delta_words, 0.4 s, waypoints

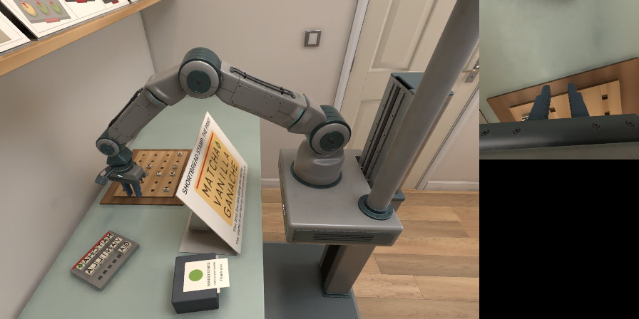R -391 639 601, -1 100 0, -97 -1 24, 26. Base. Camera 710, -2 64 77, 100 3 0

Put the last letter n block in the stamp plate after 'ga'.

R left 12 down 10 away 160 ccw 9 B500500500
